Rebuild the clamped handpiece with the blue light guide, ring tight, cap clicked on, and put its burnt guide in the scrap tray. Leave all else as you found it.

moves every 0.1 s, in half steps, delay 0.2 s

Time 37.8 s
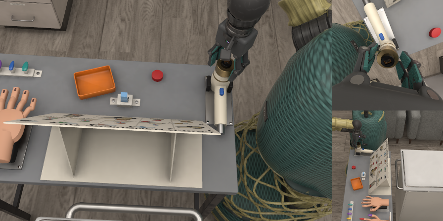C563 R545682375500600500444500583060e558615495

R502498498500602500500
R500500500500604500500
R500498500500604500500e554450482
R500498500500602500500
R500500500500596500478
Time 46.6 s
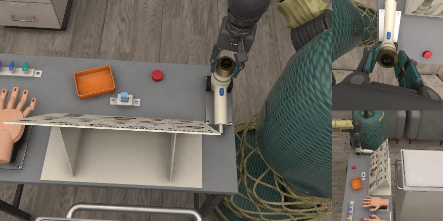C563 R545681375500600500400500507047e543632495

R502502500500394500500
R502502500500394500500e452562488
R502502500500392500500
R502502500500394500500e454562482
R502502500500394500500
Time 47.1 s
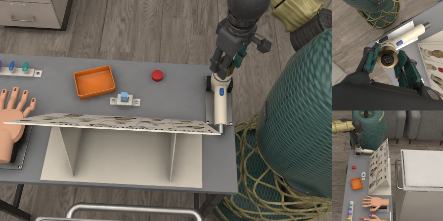C563 R545681374500600500440500420047e531647492

R502502500500392500500e452568476
R502502500500392500500
R502502500500394500500e454572468
R502502500500396500500
R502502500500422500500
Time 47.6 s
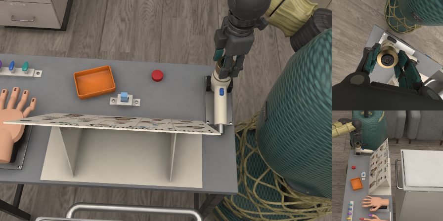C563 R545681374500600500545500411047e518664485

R502502500500464500500
hold
hold
R500500500500500500500
hold
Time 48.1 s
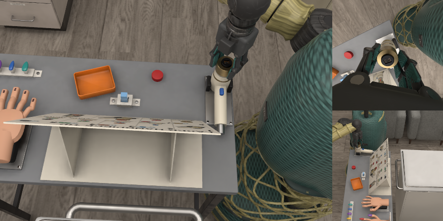C563 R545681374500600500573500432047e514670481

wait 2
R500500500500500500513e506492508
R502502500500504500500e514478514
R502502500500516500500e524464522
R500500500500534500500e518474518
R500498500500564500500
R498500500500590498500e536448526
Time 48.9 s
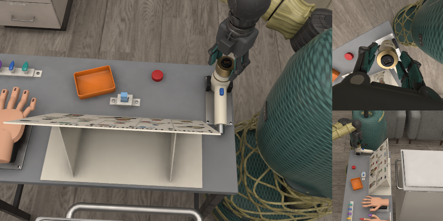C563 R545681374500600500563500423060e518665485

R502498500500600500500
R500498500498604500500e546440526
R500498498498604500500
R500498500498604500500e544446520
R502498500500602500500
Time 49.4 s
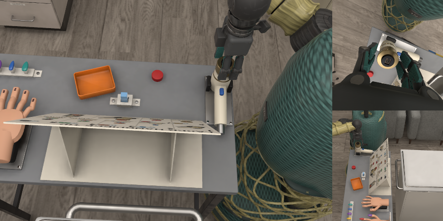C563 R545681374500600500485500401060e529649492

R500498500500602500500
R500498500498604500500e548446514
R502498500498602500500
R500500500500602500500e544450506
R500498498500604500500
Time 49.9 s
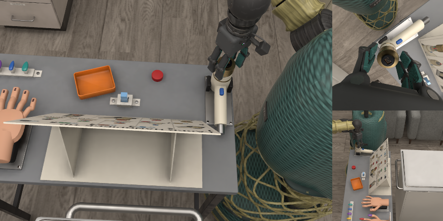C563 R545681375500600500409500459060e542633495

R500498498498602500500
R500498500498604500500e546452502
R500500500500604500500
R500500500500604500500
R502498500500602500500e548454494
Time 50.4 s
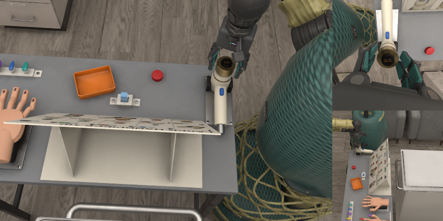C563 R545681375500600500416500554060e555619495

R500498500500602500500
R498500500500602500500
R500498498500602500500
R502498498500602500500e554452482
R500498500500602500500
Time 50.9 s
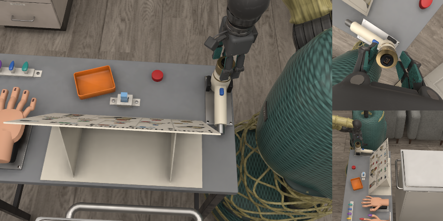C563 R544681375500600500500500600060e569605492

R500500500500604500500
R502498498500596500478e554452474
R500498498500562500500e526478488
R498500500500524500500e498502502
R500502502500492500500e472526516
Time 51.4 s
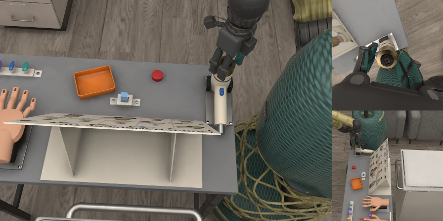C563 R545681375500600500580500560049e582593486

R500502502500466500500e460534520
R500502502500434502500
R500502502500406502500e444550524
R500502502500394500500
R500502502500394500500
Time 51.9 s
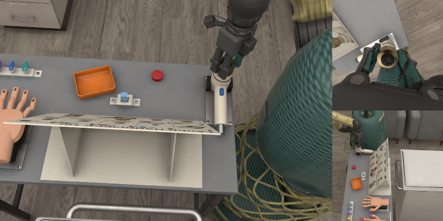C563 R545681375500600500559500581047e572602491

R500502502500394502500e444558518
R500502502500392500500
R500502502500400500500e460542510
R500502502500408500500
R500502502500406500500
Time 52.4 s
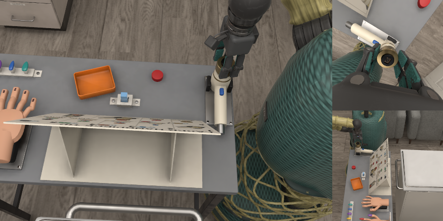C563 R545681375500600500456500590047e558615495

R500502500500398500500
R500502500500392500500e450554502
R500502500500392500500
R502502500500392502500e450558498
R502502500500392502500
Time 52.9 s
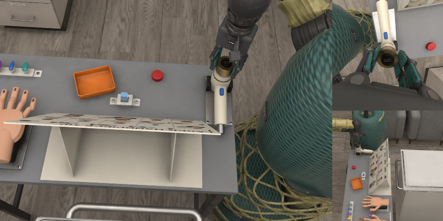C563 R545680375500600500404500527047e547627495

R502502500500392500500
R502502500500392500500e450560490
R502502500500392500500
R502502500500392500500e452562486
R502502500500392502500
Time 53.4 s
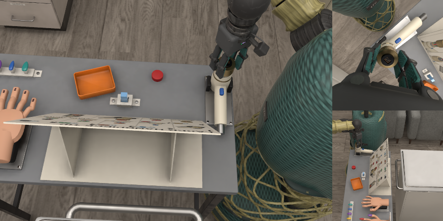C563 R545680374500600500426500433047e534642493

R502502500500394500500e452566480
R502502500500392500500
R502502500500392500500e454568474
R502502500500394500500
R502502500500394500500e454572462
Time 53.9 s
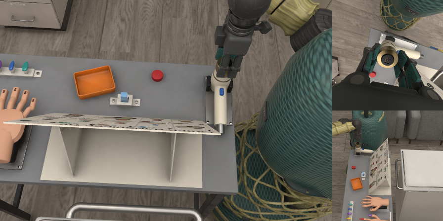C563 R545680374500600500516500401047e522659487

R500502500502422500500
R500498500502464498500e492510492
R502498500500490500500
hold
hold
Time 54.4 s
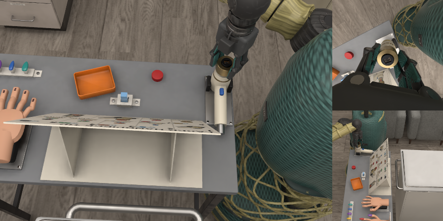C563 R545680374500600500573500432047e516667483

R500496500e506490504
R500482500e518464510
R502468500e528444518
R502460500e536434520
R496458500500502500500e540432520
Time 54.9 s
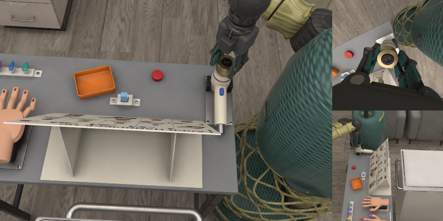C563 R545678374500600500574500432047e519660485

R480464502500508500500e542440522
R460474504500514500500e544448526
R432498506498524500500e552452532
R408516508498532502500e554454532
R398526510498536502500e534478522
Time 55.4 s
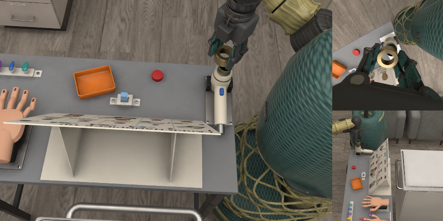C563 R539669375501600500568500426047e531645492

R398532510500536502500e506506510
R398536508500536502500e490520500
R398538508500538504500e486522498
R402544508500538504500
R404550508500536502500
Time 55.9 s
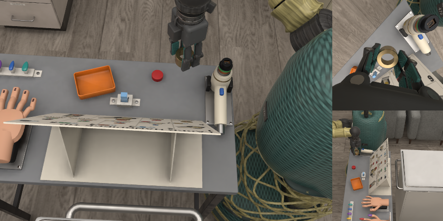C563 R511678378501600500539499408047e533645494

R410556508500536502500
R418564506500536502500
R438570504500532502500
R460570502500526502500
R482554500500516502500e490528502
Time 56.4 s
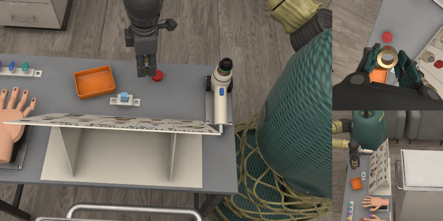C563 R486693380501600500506500400047e529652493

R496534498e494522502
R502518498500502500500e498510502
R502506500e498506500
Re500500500
hold
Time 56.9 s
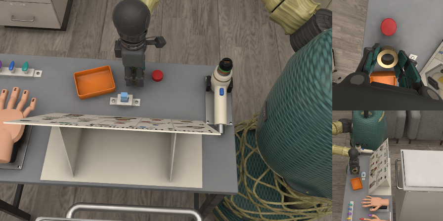C563 R483704381500600500495500400047e527656493

hold
R500506498
R500512498
R500510500
R500506500500500500519
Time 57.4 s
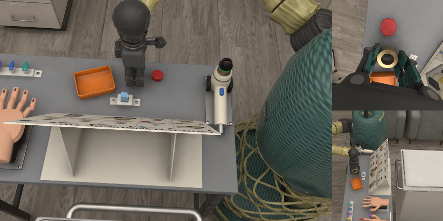C563 R483705381500600500495500400047e527657493

hold
hold
hold
hold
hold
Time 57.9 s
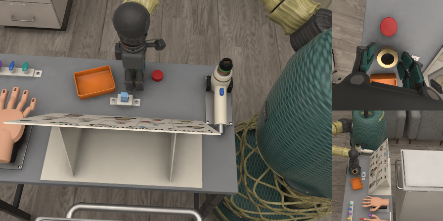C563 R483706381500600500495500400066e527657493

R502482500
R504460500500500500482
R516436498
R532422496e512464496
R558424492e518464502
R580436492e524462506
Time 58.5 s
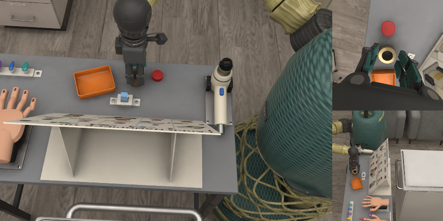C563 R485696381500600500495500400048e529651493

R592446492e526464508
R598456490
R602460488
R602462488
R604466490
